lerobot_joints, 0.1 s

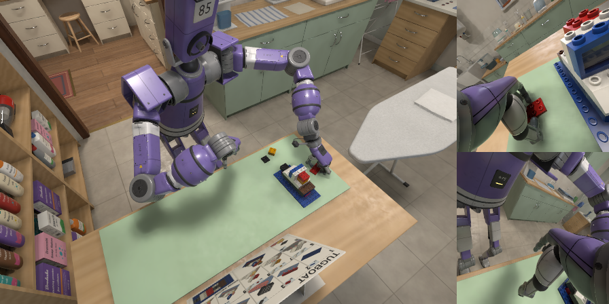R joints 75 39 -47 123 99 -91 -43, 331 -59 1002, 0 0 -100, -47 88 0, 53, tips 15 0 124, 15 94 126, 7 43 74, -10 40 66. L joints 114 46 -120 91 47 -40 74, 595 233 864, 1 0 -100, -100 -1 -1, 20, tips 17 -22 106, 17 -72 107, 6 -43 74, -10 -40 66. Torso joints 452. Base. Camera 733 -429 1729, -45 42 -79, 71 71 -3
{"right_j1.pos": 74.7, "right_j2.pos": 39.4, "right_j3.pos": -47.4, "right_j4.pos": 122.9, "right_j5.pos": 99.0, "right_j6.pos": -91.4, "right_j7.pos": -42.8, "right_grip.pos": 55, "right_thumb_x.pos": 15.3, "right_thumb_y.pos": 0.2, "right_thumb_z.pos": 124.4, "right_index_x.pos": 15.4, "right_index_y.pos": 93.7, "right_index_z.pos": 125.8, "right_middle_x.pos": 6.6, "right_middle_y.pos": 43.1, "right_middle_z.pos": 74.4, "right_ring_x.pos": -9.9, "right_ring_y.pos": 39.9, "right_ring_z.pos": 66.2, "left_j1.pos": 113.5, "left_j2.pos": 46.4, "left_j3.pos": -120.1, "left_j4.pos": 91.0, "left_j5.pos": 46.7, "left_j6.pos": -39.8, "left_j7.pos": 74.0, "left_grip.pos": 21, "left_thumb_x.pos": 16.7, "left_thumb_y.pos": -22.3, "left_thumb_z.pos": 106.1, "left_index_x.pos": 16.7, "left_index_y.pos": -72.0, "left_index_z.pos": 107.2, "left_middle_x.pos": 6.0, "left_middle_y.pos": -43.5, "left_middle_z.pos": 74.3, "left_ring_x.pos": -10.2, "left_ring_y.pos": -40.5, "left_ring_z.pos": 65.8, "t1.pos": 451.8, "forward.pos": 0.0, "left.pos": 0.0, "turn_left.pos": 0.0}

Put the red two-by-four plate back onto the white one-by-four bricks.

{"right_j1.pos": 74.8, "right_j2.pos": 39.4, "right_j3.pos": -47.4, "right_j4.pos": 122.9, "right_j5.pos": 99.0, "right_j6.pos": -91.5, "right_j7.pos": -42.8, "right_grip.pos": 56, "right_thumb_x.pos": 15.4, "right_thumb_y.pos": 0.1, "right_thumb_z.pos": 124.4, "right_index_x.pos": 15.4, "right_index_y.pos": 94.4, "right_index_z.pos": 125.7, "right_middle_x.pos": 6.6, "right_middle_y.pos": 43.1, "right_middle_z.pos": 74.5, "right_ring_x.pos": -9.9, "right_ring_y.pos": 39.9, "right_ring_z.pos": 65.5, "left_j1.pos": 113.4, "left_j2.pos": 46.4, "left_j3.pos": -120.2, "left_j4.pos": 90.9, "left_j5.pos": 46.8, "left_j6.pos": -39.8, "left_j7.pos": 73.9, "left_grip.pos": 19, "left_thumb_x.pos": 16.9, "left_thumb_y.pos": -23.7, "left_thumb_z.pos": 106.2, "left_index_x.pos": 16.5, "left_index_y.pos": -68.8, "left_index_z.pos": 107.2, "left_middle_x.pos": 6.0, "left_middle_y.pos": -43.4, "left_middle_z.pos": 74.8, "left_ring_x.pos": -9.4, "left_ring_y.pos": -40.5, "left_ring_z.pos": 65.8, "t1.pos": 451.6, "forward.pos": 0.0, "left.pos": 0.0, "turn_left.pos": 0.0}
